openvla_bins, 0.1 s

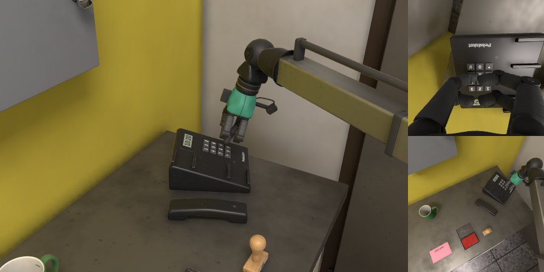R 60 9 1173, -29 82 49, -5 50 -86, 0, tips 1 0 147, 18 11 108, -18 11 109, -18 -11 108. Camera 669, 2 -86 -50

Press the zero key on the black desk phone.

129 128 127 128 128 128 0 128 128 128 128 128 128 128 128 128 128 128 128
